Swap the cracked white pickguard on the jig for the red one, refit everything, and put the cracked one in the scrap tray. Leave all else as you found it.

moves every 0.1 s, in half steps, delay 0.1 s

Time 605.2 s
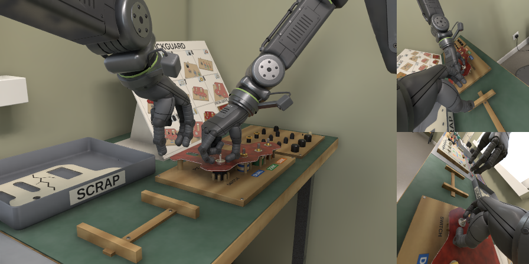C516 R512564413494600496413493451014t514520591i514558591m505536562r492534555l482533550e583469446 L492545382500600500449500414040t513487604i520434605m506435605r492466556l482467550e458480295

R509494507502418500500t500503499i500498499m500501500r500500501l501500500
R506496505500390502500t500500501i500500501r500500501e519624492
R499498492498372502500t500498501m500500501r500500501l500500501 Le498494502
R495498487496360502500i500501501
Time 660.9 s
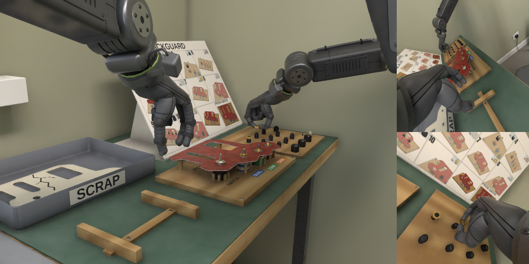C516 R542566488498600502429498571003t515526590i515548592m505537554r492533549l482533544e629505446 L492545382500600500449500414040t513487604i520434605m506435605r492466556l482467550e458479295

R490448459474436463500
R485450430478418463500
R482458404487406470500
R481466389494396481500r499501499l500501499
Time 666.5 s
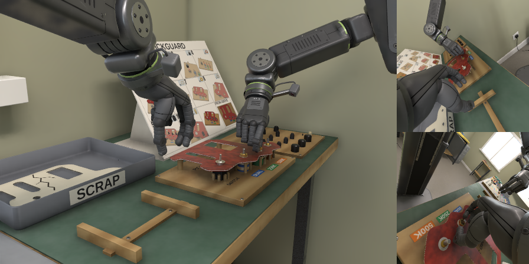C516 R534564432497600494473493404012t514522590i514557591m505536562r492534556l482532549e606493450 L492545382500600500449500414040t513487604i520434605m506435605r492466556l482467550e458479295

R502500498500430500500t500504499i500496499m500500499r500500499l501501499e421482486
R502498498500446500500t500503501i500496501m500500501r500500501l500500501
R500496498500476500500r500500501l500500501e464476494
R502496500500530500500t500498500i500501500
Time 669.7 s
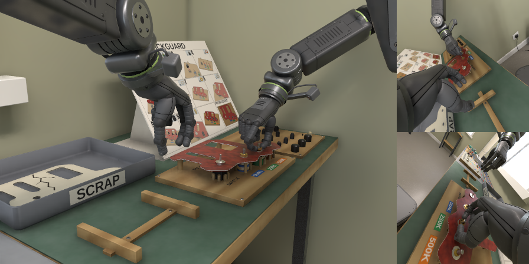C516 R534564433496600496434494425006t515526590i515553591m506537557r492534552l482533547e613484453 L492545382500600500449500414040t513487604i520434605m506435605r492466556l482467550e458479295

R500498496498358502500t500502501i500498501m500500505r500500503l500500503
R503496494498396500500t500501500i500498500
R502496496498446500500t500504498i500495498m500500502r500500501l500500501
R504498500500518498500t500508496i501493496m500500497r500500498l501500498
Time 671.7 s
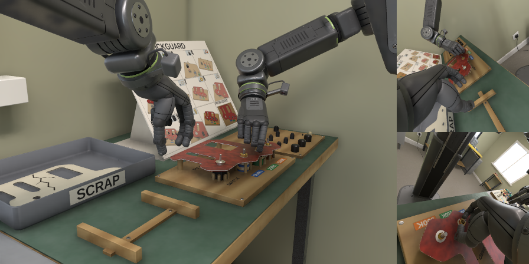C516 R534564432499600493500493400005t514526590i515553592m506536561r492533554l482533549e597489449 L492545382500600500449500414040t513487604i520434605m506435605r492466556l482467550e458479295

R504496502500576500500i501494497
R504496500500618500500t501507497m500500497r500500498l501500498e602484525
R504494498500640500500t501507497i501494497m500500497r500500498l500500498e612472524
R504496498498648500500t501508497i501493497r500500498
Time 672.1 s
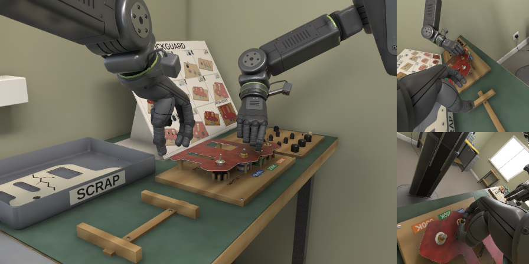C516 R534564432498600494479494402003t515528589i515551590m506536559r492533552l483533547e602488451 L492545382500600500449500414040t513487604i520434605m506435605r492466556l482467550e458479295

R504498500498642502500t501506498i501495498e569434513
R504498500496606504500t500502499i500498499m500500501r500500501
R504498498498556504500t500499500i500501500l500500501
R500496496498484504500t500498500e504522498
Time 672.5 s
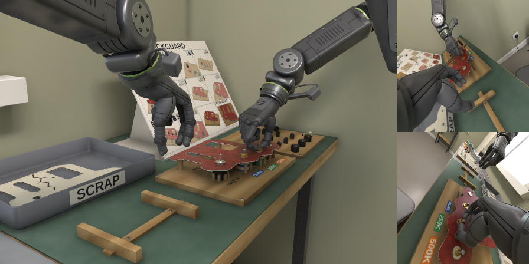C516 R534564433495600497419495441003t514528590i515551591m506536557r492533551l482533546e614480453 L492545382500600500449500414040t513487604i520434605m506435605r492466556l482467550e458479295

R499496494500424502500i500502500
R500496496500382500500e449566489
R502498498498362500500i500501500
R502498498498354500500e384536476
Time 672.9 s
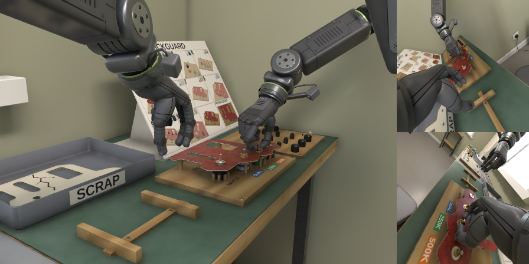C516 R534564433496600496434494425006t514526590i515553590m506536558r492533552l482533547e613484453 L492545382500600500449500414040t513487604i520434605m506435605r492466556l482467550e458479295

R500498496498358500500t500502501i500499501m500500504r499500503l500500503
R500496496498394500500t500501500i500499500
R500496496498446500500t500505499i500496499m500500502r500501501l500500501
R502498498500518500500t501508497i501493497m500500498r500500498l501501498e512500503
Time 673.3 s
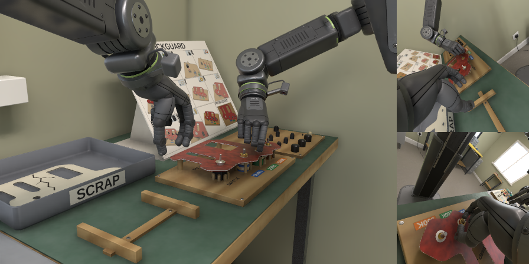C516 R534564432499600494500494400005t514527590i515553591m506536561r492533554l482533549e597489449 L492545382500600500449500414040t513487604i520434605m506435605r492466556l482467550e458479295

R504498500500578500500t501509496i501493497e566490519
R504496500500618500500t501509496i501493497m500500497r500500498l501500498
R504496498500638500500m500500497r500500498l500500498e610470524
R504496498498646500500r500500498
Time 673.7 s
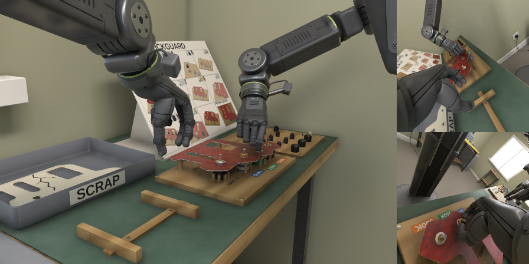C516 R534564433498600494479494403002t514529590i515551590m506536559r492533553l483533547e602488451 L492545382500600500449500414040t513487604i520434605m506435605r492466556l482467550e458479295

R504498500498642502500t501506498i501495498e571436513
R504500500496606504500t500502499i500498499m500500501r500500501l500500501
Rt500499500i500501500
Rt500498500
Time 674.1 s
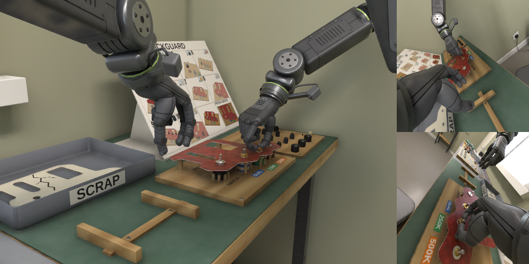C516 R534564433495600497419495441002t514529590i515551591m506536557r492533551l482533546e615480453 L493545382500600500449500414040t513487604i520434605m506435605r492466556l482467550e458479295

R502500500500510502500i500502500
Rt500498500i499503500
Rt500497500
Ri500502500
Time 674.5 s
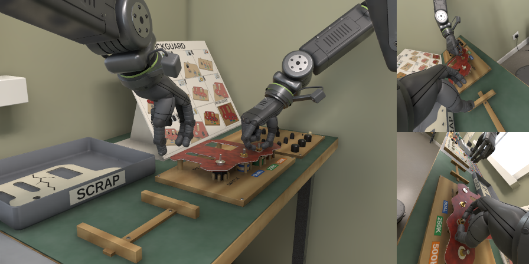C516 R534564433494600496413493451005t514527590i515553591m506536558r492533552l482533547e615478454 L492545382500600500449500414040t513487604i520434605m506435605r492466556l482467550e458479295

Rt500498500m500500502r500500501l500500501
Rt501498500i500501500m500500503r500500502
Ri500501501m500500503l500499502
R500498498m500500502r500500502
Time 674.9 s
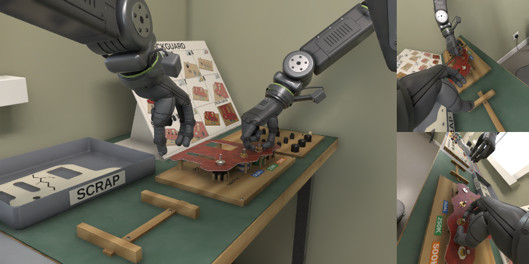C516 R534564433493600497413493451010t514524590i515556591m506536560r492533553l482533547e615478454 L492545382500600500449500414040t513487604i520434605m506435605r492466556l482467550e458479295

Rl500500501
Rm499500501l500500501
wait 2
R503498494500456500500t500501500i500498499e502542496
R503496492500412500500t500504499i500495498m500500499r500501499l501501499
R501496492500374500500t500501500i500498499m500501500r500500501l501500500e445566488
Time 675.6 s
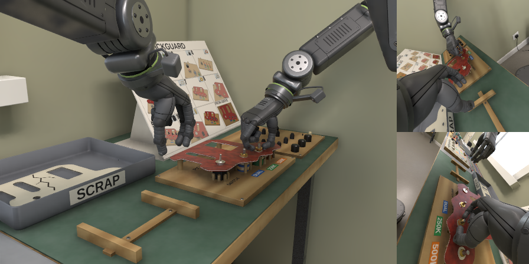C516 R534564433494600497415493449011t515523590i515556591m505536562r492533555l482532550e615479454 L492545382500600500449500414040t513487604i520434605m506435605r492466556l482467550e458479295

R500496496498358502500t500504499i501496499m500501499r500500499l500500499e409552483
R500498496498354502500t500499501i500501501m500500501r500500501l500500501
R501498494498360500500t500500501i500499501e372518471
R501498494498396500500t500498501i500501501
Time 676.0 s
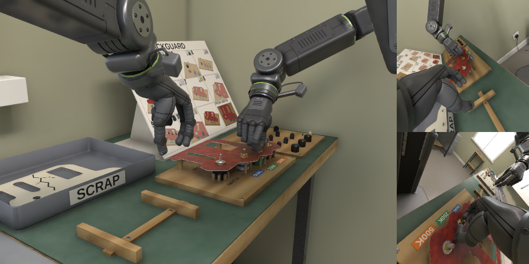C516 R534564433497600495458494410006t515526589i515553590m505537561r492534555l482533549e605488451 L492545382500600500449500414040t513487604i520434605m506435605r492466556l482467550e458479295

R502496496500446500500t500503499i500497499m500500499r500500499
R502498500500518500500t500507497i501494497m500500498r500500497l500500498e506494505
R504498502500578498500t500510496i501491496m501500497
R504496502500618498500m501500497r500500497l501500498
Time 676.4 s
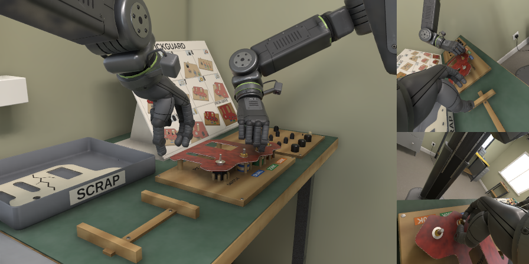C516 R534564432500600493508493401006t515525590i515552591m505536561r492534555l482533550e595489449 L492545382500600500449500414040t513487604i520434605m506435605r492466556l482467550e458479295

R506496501500638500500t501508497m500500497l501501498e610470524
R506498501500646502500m500500497r500500498
R506498501498642502500t502506498i501495498l500500499
R506498501496606504500t500502499i500498499m500500501r499500500l500499500
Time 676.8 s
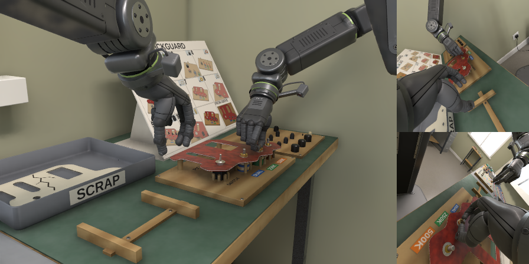C516 R534564432497600496444495417003t514528590i515550590m505536557r492534551l483534547e610485453 L492545382500600500449500414040t513487604i520434605m506435605r492466556l482467550e458479295

R504498498496556504500t500499500i500500499m500500502r500500501l500499501
R502498496498484504500t500498500i500501500e502520498
R501496494500424502500t500498500i500501500
R501496494500382500500
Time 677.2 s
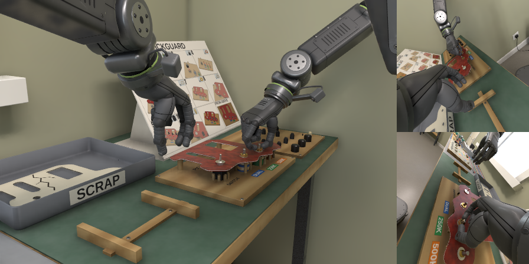C516 R534564433494600497416493446004t513527590i515552590m506536558r492534552l482533547e615479454 L492545382500600500449500414040t513487604i520434605m506435605r492466556l482467550e458479295

R498498496500362502500e411554483
R500498498498354502500i500501500
R500498496498360500500t501502501i500499502m500500504r500500504l500500503
R500498496498396500500t501502500i500499501e402512474
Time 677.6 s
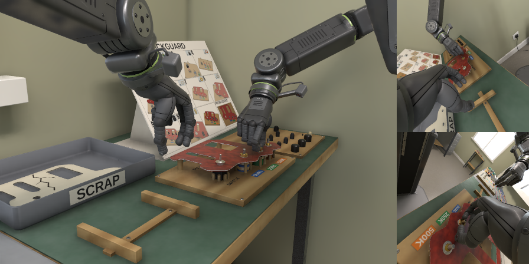C516 R534564432497600495467494406006t513525590i515552590m506536558r492534552l482533547e605488452 L492545382500600500449500414040t513487604i520434605m506435605r492466556l482467550e458479295

R502498496500446498500t502505498i501496498m500501501r499500501l500501500
R502498500500518500500t501508496i501493496m500500497r500500497l500500498
R504496500500578498500t501507497i501495497r500500497l501500498e569494517
R504496500500618500500t501507497i501495498m500500497r500500498l501500498e602482525
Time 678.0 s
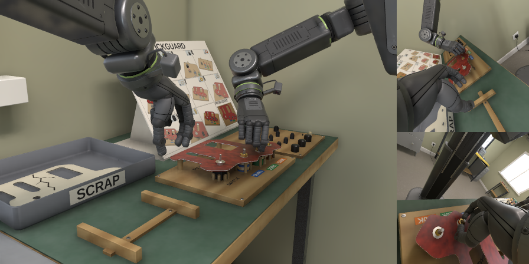C516 R534564432500600493506493400004t515527590i516550590m506537560r492534554l482533549e595489449 L492545382500600500449500414040t513487604i520434605m506435605r492466556l482467550e458479295

R506496501500638500500m500500497r500500498l501500498
R506498501500646502500t501508497i501493498r500500498
R506498501498642502500t501506498i501495498l500500499e571436513
R504498500496606504500t500502499i500498499m500500501r500500501l500500501
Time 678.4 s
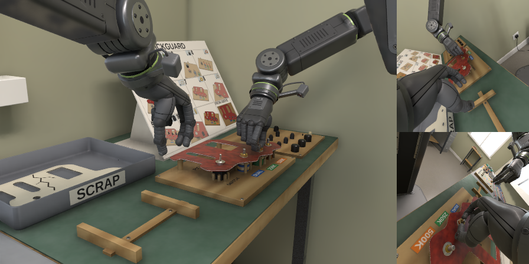C516 R534564433497600496444495417003t514528589i516551590m506536556r492533551l483533546e610485453 L492545382500600500449500414040t513487604i520434605m506435605r492466556l482467550e458479295

R504498498496556504500t500499500i500500499
R500496496498484502500t500498500i500501499
R501496494500424500500i500502500e481552494
R500496496500382500500t501499500
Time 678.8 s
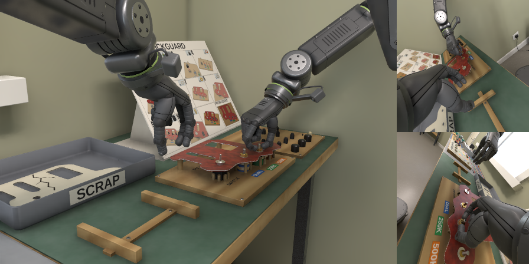C516 R534564433494600496416493446005t514527590i516552590m506536557r492533552l482533547e615479453 L492545382500600500449500414040t513487604i520434605m506435605r492466556l482467550e458479295

R500498496498362502500e407550484
R500496496498354502500m500500501
R500498496498360502500t500502501i499499501m500500505r500500503l500500503e372518471
R500496496498396500500t500501500i499500500
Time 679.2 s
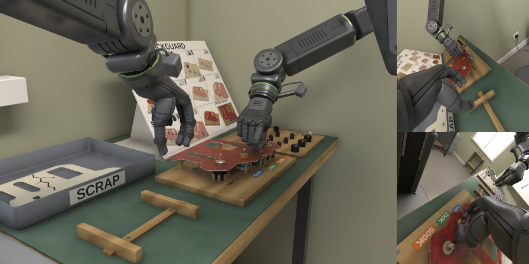C516 R534565432498600494466494406006t514526590i516553590m506536557r492533552l482533547e605488452 L492545382500600500449500414040t513487604i520434605m506435605r492466556l482467550e458479295

R500498496498446500500t500504499i500497499m500500502r500501501l500500501
R502498498500516500500t501508497i501494497m500500498r500500498l500500498e510494503
R502498500500576500500t501509496i501493497
R504496500500618500500t501509496m500500497r500500498l501500498e604482525
